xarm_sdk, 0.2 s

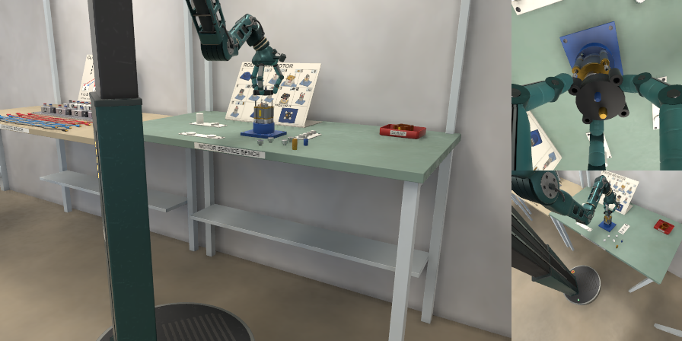R 457 321 1024, -1 -1 -100, -99 17 0, 58, tips 0 -39 152, 31 18 152, -32 19 152. Base. Camera -227 -1204 1166, 38 89 -26, 92 -39 0
arm.set_servo_cartesian([456.9, 321.0, 1024.0, 179.8, -0.4, -99.8])
arm.set_gripper_position(334)
arm.move_thumb(0.0, -39.1, 152.3)
arm.move_index(31.0, 17.9, 151.8)
arm.move_middle(-32.1, 18.5, 152.2)
base.move(0.0, 0.0, 0.0)

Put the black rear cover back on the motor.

arm.set_servo_cartesian([462.7, 326.1, 1013.2, 180.1, 0.2, -99.6])
arm.set_gripper_position(248)
arm.move_thumb(0.0, -19.3, 146.4)
arm.move_index(15.0, 4.9, 145.8)
arm.move_middle(-14.1, 3.0, 144.2)
base.move(-0.1, 0.0, 0.0)
